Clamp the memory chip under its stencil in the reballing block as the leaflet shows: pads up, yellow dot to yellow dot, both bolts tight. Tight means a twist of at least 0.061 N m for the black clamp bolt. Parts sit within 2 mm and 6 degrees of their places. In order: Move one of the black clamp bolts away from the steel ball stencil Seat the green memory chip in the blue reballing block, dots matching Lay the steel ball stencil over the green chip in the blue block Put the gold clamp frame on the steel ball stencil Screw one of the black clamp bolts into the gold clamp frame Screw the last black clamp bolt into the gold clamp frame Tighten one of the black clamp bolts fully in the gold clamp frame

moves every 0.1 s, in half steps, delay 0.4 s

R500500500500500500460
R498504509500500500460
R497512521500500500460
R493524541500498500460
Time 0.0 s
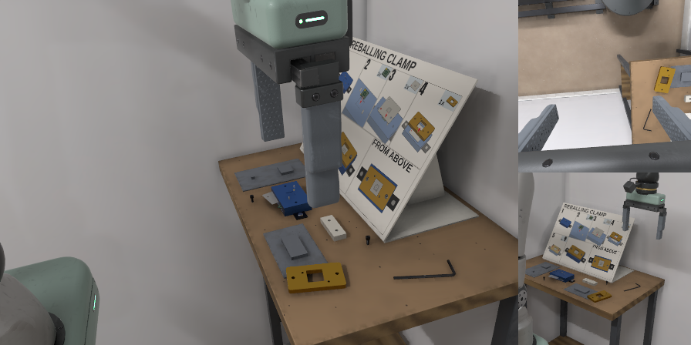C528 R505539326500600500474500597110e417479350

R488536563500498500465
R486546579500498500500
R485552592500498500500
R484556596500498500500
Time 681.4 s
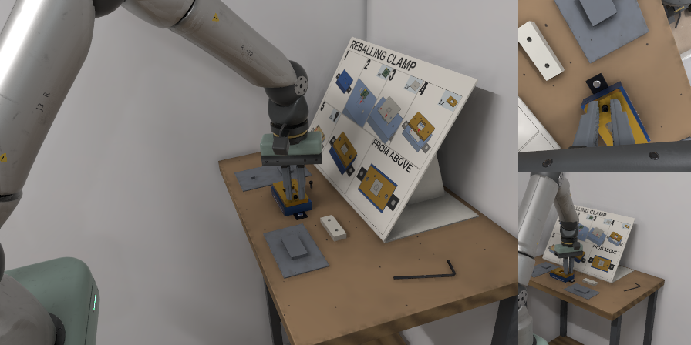C528 R508612431500600501400500492013e454501380

R500500500500388500500
R500500500500388500500
R500500500500388500500
R500500500500388500500
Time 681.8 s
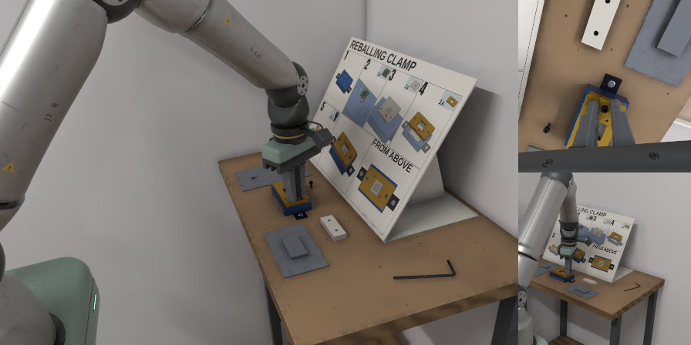C528 R508612431500600500433500425013e458502375

R500500500500386500500
R500500500500394500487
R500500500500436500500
R500500500500478500500
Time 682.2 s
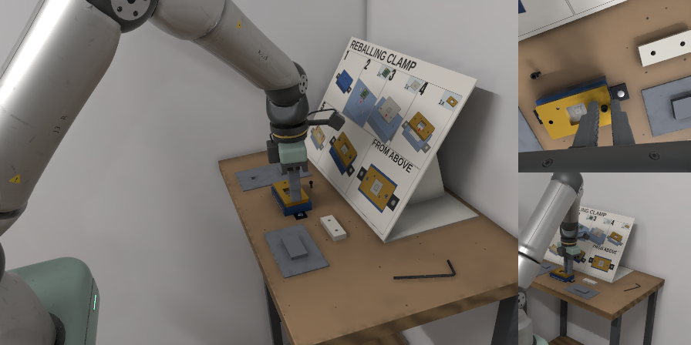C528 R507612431500600500514500401013e463504369

hold
R500500500500510500500
R500500500500550500500
R500500500500592500500
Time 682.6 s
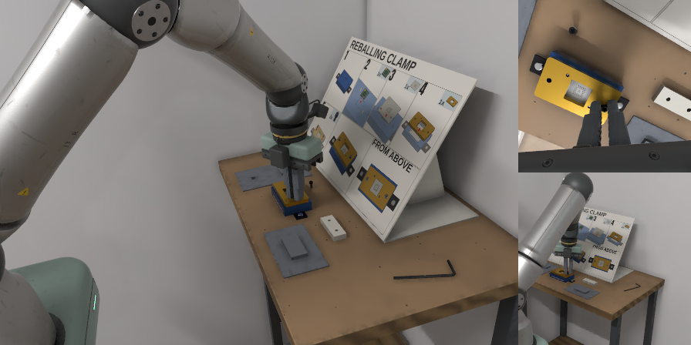C528 R507612431500600500576500435007e468507364

R500500500500610500500e471482534
R500500500500612500500
R500500500498612500500
R500500498498612500500
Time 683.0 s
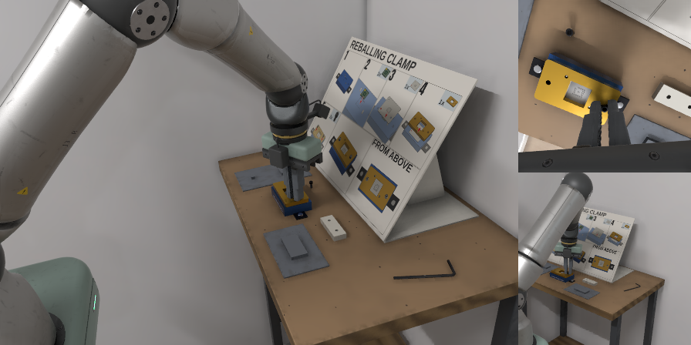C528 R507612431500600500565500424007e467507365

R500500498500612500500
R500500498500614500500
R500500498498614500500
R500500498498612500500
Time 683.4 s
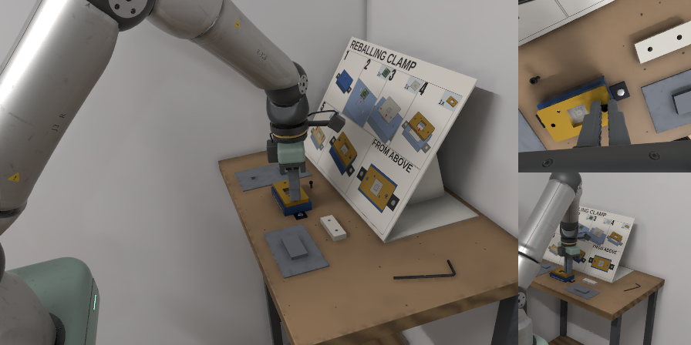C528 R507612431500600500474500403007e460503373

R500500498498612500500
R500500498498612500500
R500500498500612500500
R500500498500614500500
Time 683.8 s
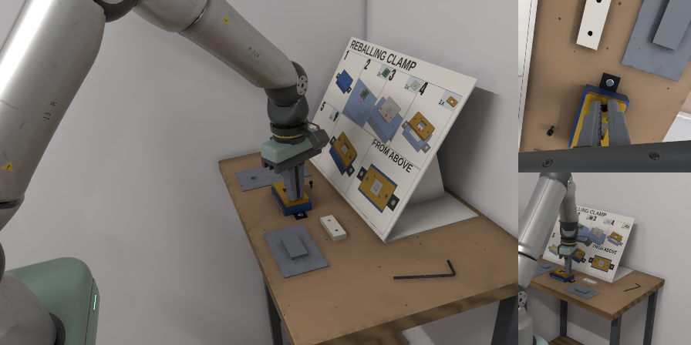C528 R507612431500600500415500448007e456501377

R500500498498614500500
R500500498498612500500
R500500498500612500500
R500500498500614500500
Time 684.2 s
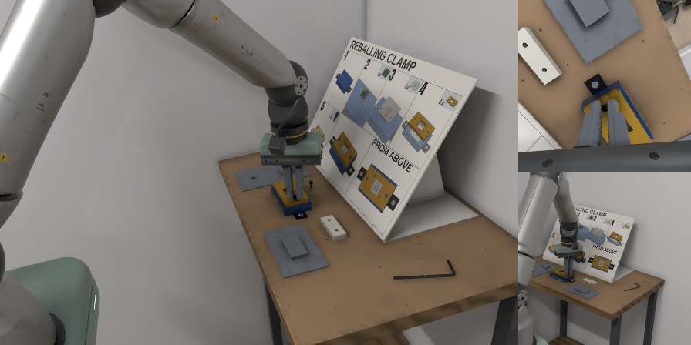C528 R507612431500600501409500542007e451500385

R500500498500614500500
R500500498498612500500e476506535
R500500498498612500500
R500500498500614500500
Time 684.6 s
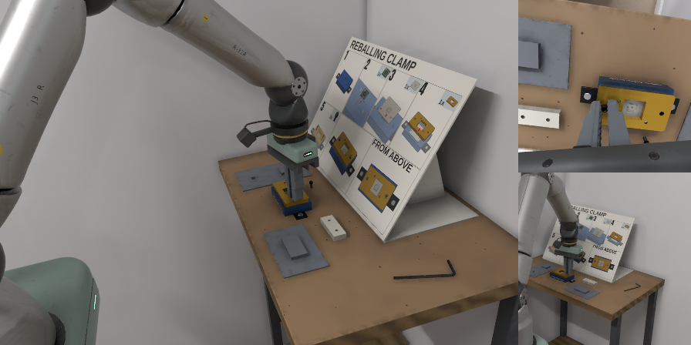C528 R507612431500600500474500596007e446501390

R500500498500614500500
R500500498500612500500
R500500498498612500500
R500500498498612500500
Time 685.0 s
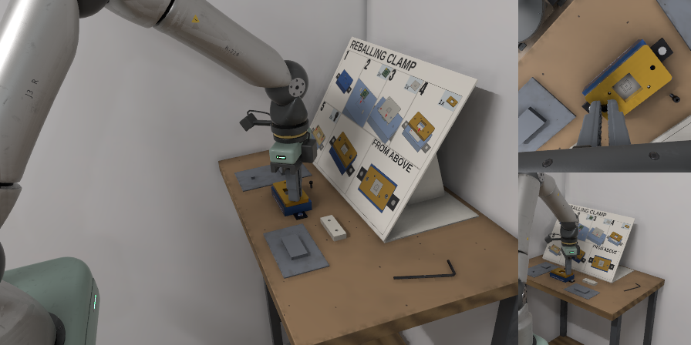C528 R507612431500600500557500582007e441502397

R500500498500612500500
R500502498500614500500
R500500498498614500500
R500500498498604500500
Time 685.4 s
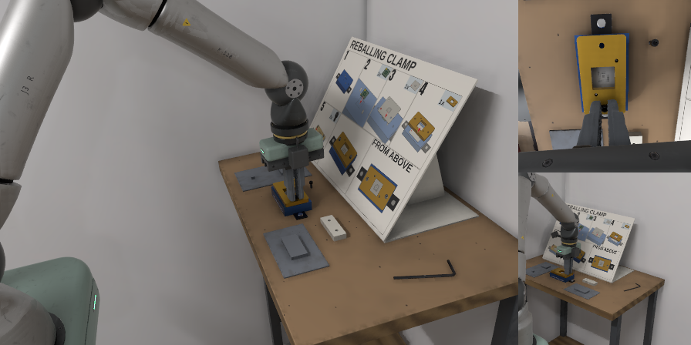C528 R507612431500600501598500520007e438503402

R500500500498564499500
R500500500498522499500
hold
hold
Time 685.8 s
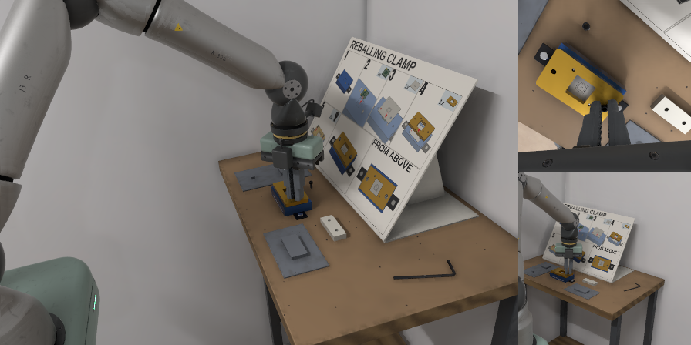C528 R507612431500600501571501430007e432507410

R500500498500498500514
R500500498500500500506
hold
hold
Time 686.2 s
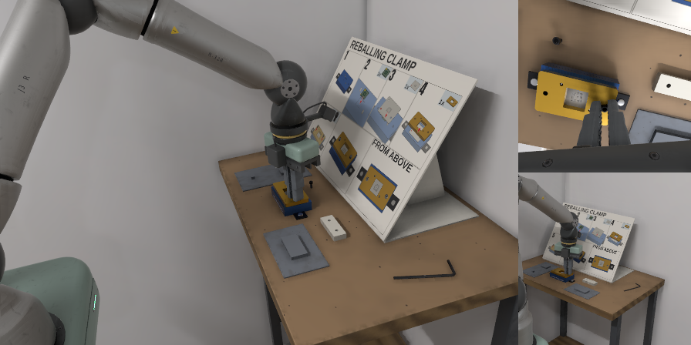C528 R507612431501600500557499418007e431508411

R500500502500490500500
R500500502500450500500
R500500500500408500500
R500500498500390502500
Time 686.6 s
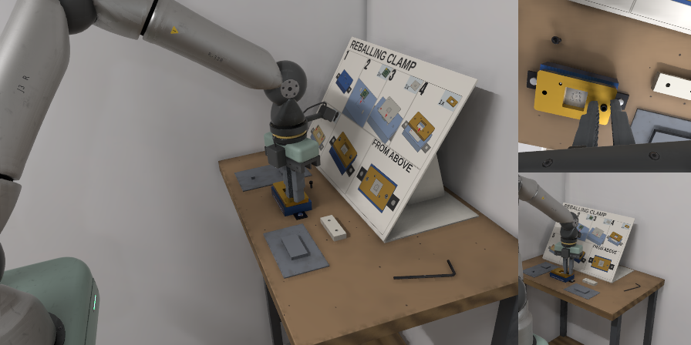C528 R507612431501600500557499418013e431508411

R500500500500388500500e521486474
R500500500500388500500
R498500500500386500500
R502500500500386500500
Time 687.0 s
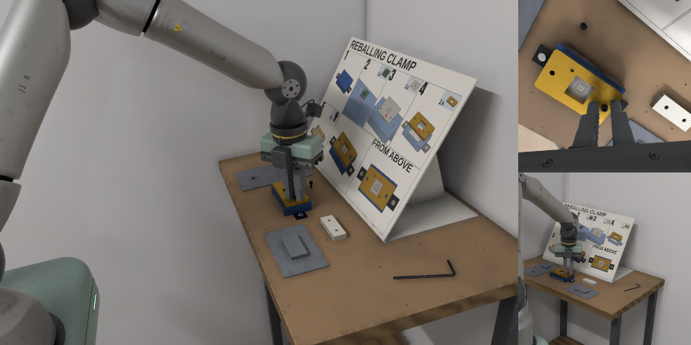C528 R507612431500600500588500453013e433506408

R500500500500388500500
R500500502500388500500
R500500500500388500500
R500500500500388500500
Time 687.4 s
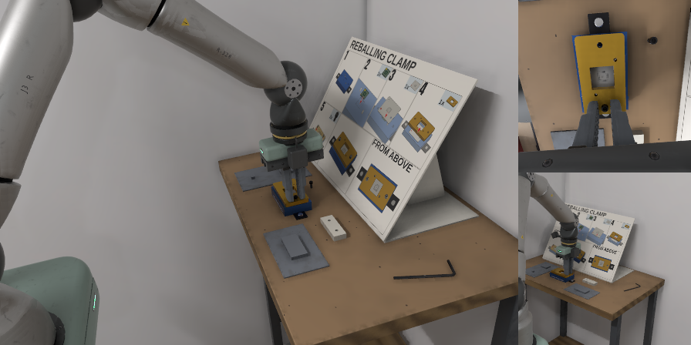C528 R507613431500600500588500548013e439502400

R500500500500386500500
R500500500498386500500
R500500500498388500500
R500500500500388500500
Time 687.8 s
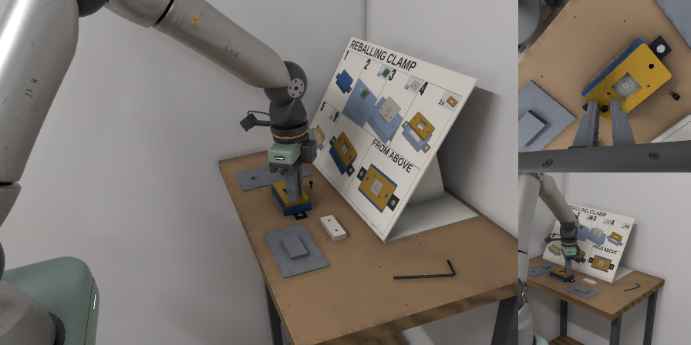C528 R507612431501600500531499595013e443501395

R500500500500388500500
R500500500500388500500
R500500500500386500500
R500500500500386500500
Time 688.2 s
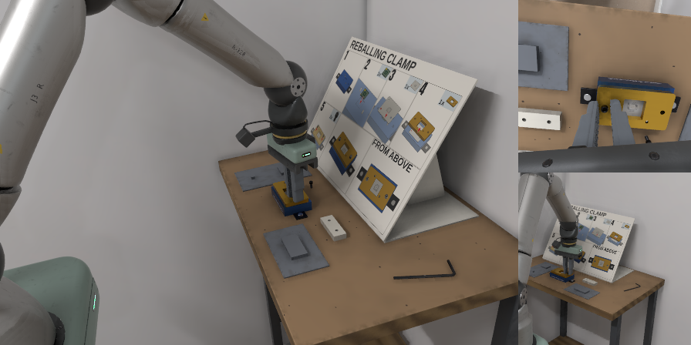C528 R507612431500600500438500579013e449500387

R498500500500388500500e518504479
R500500500500388500500
R500500500500386500500
R501500498500386500500
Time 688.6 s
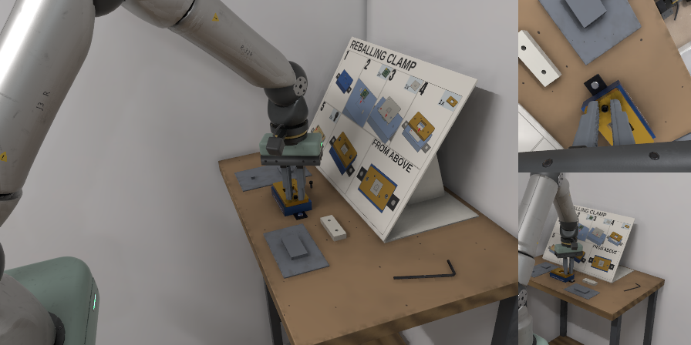C528 R507612431500600500400500503013e454500381

R500500500500388500500
R500500500500388500500
R500502500500386500500
R500500500500388500500
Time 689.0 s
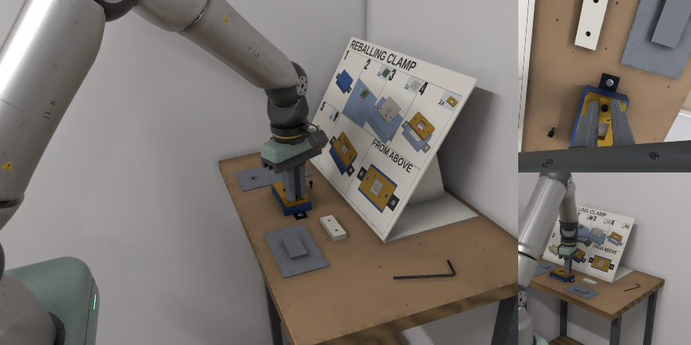C528 R507612431500600500426500433013e457501377

R500500500500388500500
R500500500500386500500
R500500500500394500487
R500500500500436500500
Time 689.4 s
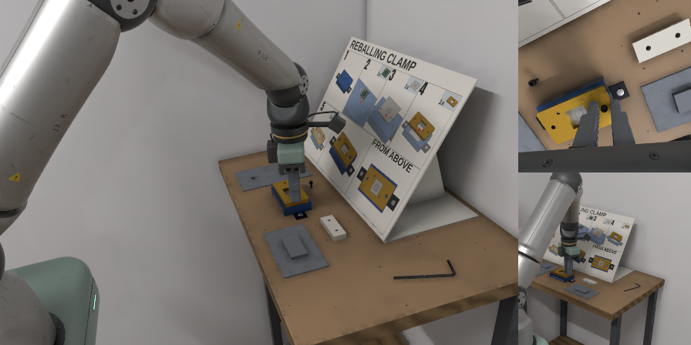C528 R507612431500600500504500400013e462504371

R500500500500480500500
hold
R500500500500508500500
R500500500500548500500
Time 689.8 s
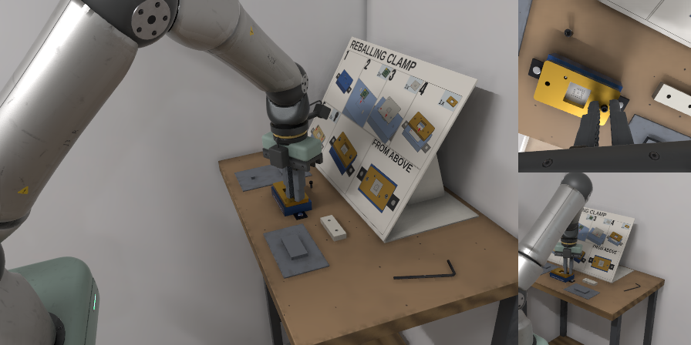C528 R507612431500600500574500433007e468507364

R500500500500592500500
R500500500500610500500
R500500500500612500500
R500500500500614498500
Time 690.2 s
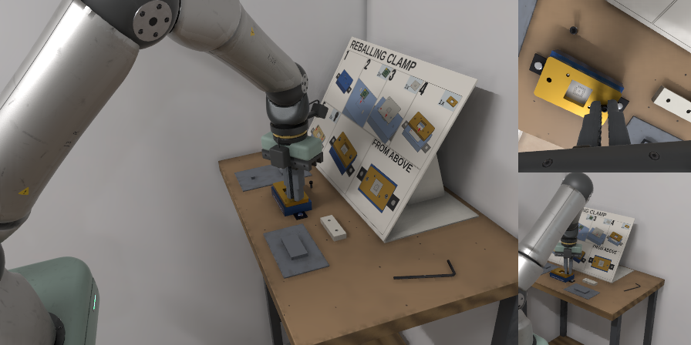C528 R507612431500600500565500424007e467507365

R500500500500612498500
R500500500500612500500
R500500500500614500500
R500502500500614500500
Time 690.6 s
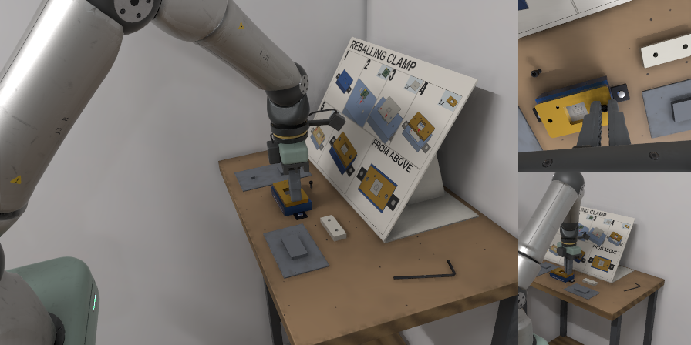C528 R507612431500600500496500400007e464504369

R500502500500612500500e475494533
R500502500498612500500
R500500500498612500500
R500500500500614500500
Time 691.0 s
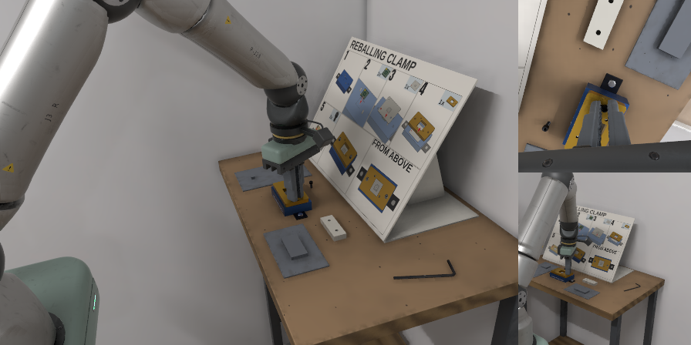C528 R507612431501600500421501439007e458502376

R500502500502614500500
R500502500500612500500
R500500500500612500500
R500500500500612500500
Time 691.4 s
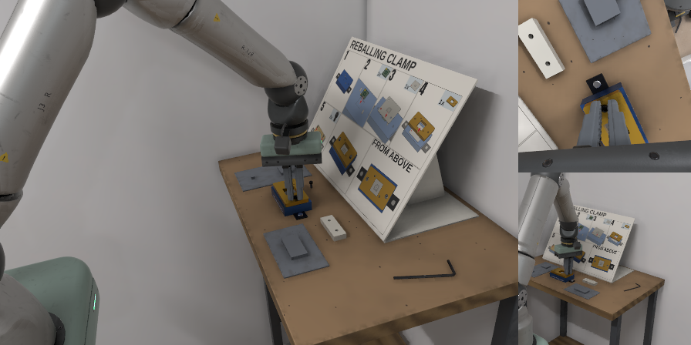C528 R507612431500600499402500521007e453501382

R500502500500612500500
R500502500500614500500
R500500500500614500500
R500502500500612500500
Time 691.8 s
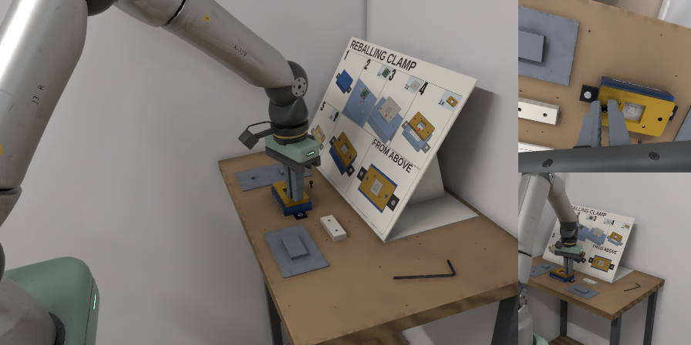C528 R507612431500600500463500593007e447500389

R500502500500612500500
R500502500500612500500
R500502500500614500500e474510535
R500502500500614500500
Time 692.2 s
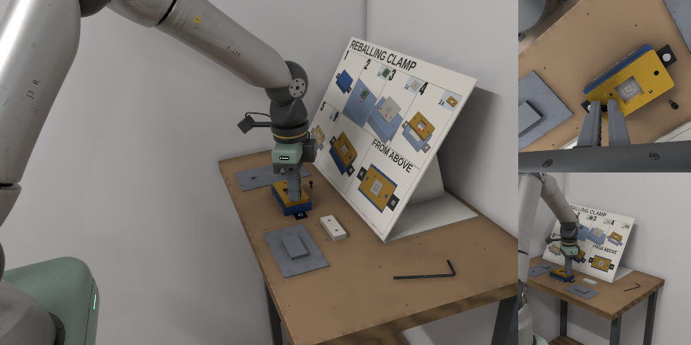C528 R507612431500600500548500588007e443501395

R500502500498612500500
R500502500498612500500
R500502500500614498500
R500502500500612498500
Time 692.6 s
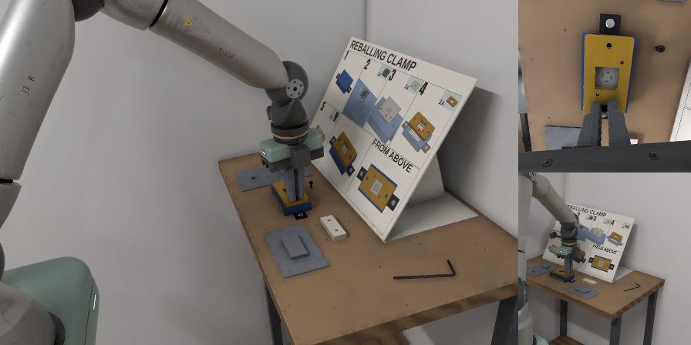C528 R507612431500600501598500519007e438503403

R500502500500604500500
R500500500500564500500
R500500500500522500500
hold
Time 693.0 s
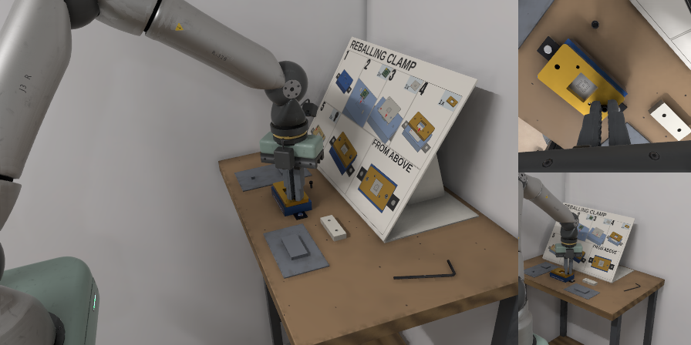C528 R507613431500600500584500446007e434506408

hold
R500500500500498500515
R500500500500500500506
R500500498500492500500
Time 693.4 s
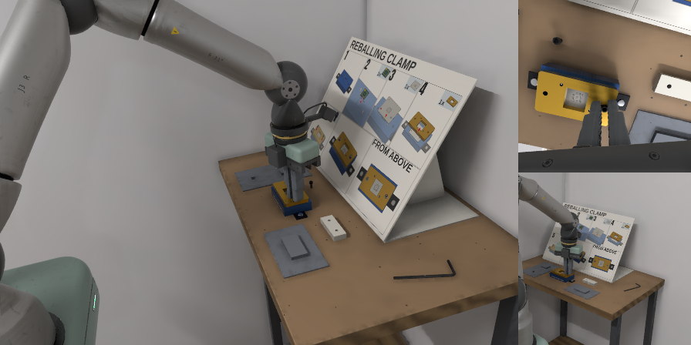C528 R507613431500600500557500418007e431508412

R500500498500452500500
R500500500500410500500
R500500500500392500500
R500500500500390500500
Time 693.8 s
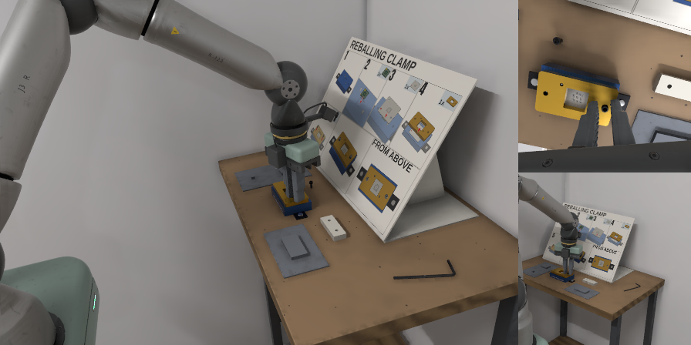C528 R507613431500600500558500418013e431508412

R500500500500390500500
R500500500500388500500
R500498500500390500500
R500498500500390500500
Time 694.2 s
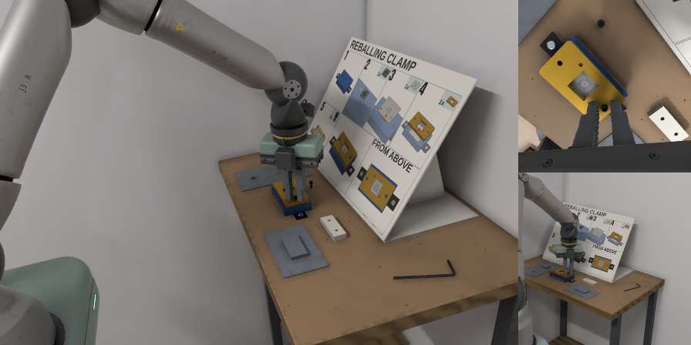C528 R507613431500600500596500472013e435505407

R500500500500390500500
R500502500500388500500
R500500500500390500500
R500498500500390500500
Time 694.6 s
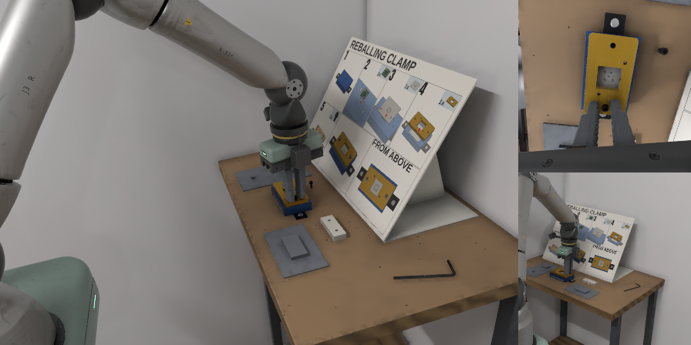C528 R507612431500600500578500563013e441502398

R500500500500390500500e516498480
R500500500500390500500
R498500500500388500500
R500500500500388500500
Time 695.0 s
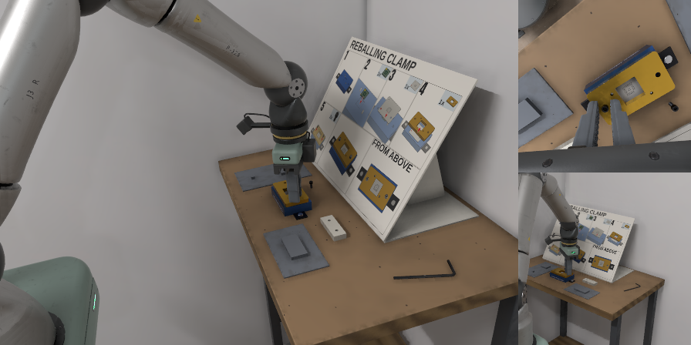C528 R507612431500600500504500600013e445500392

R500500500500390500500
R500500500500390500500
R500500500500390500500
R500502500500390500500
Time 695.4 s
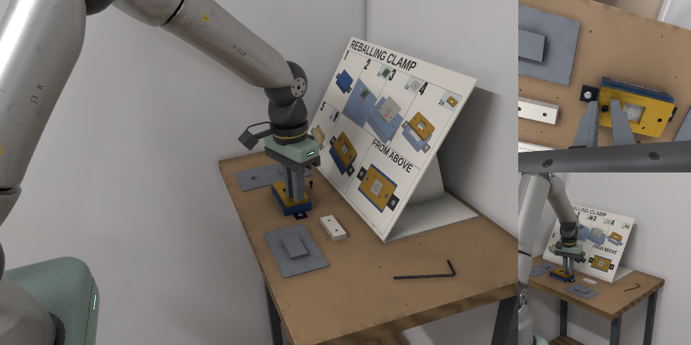C528 R507612431500600500434500576013e448500388

R500502500500390498500
R500500500500390498500
R500498500500388500500
R500500500500396500487
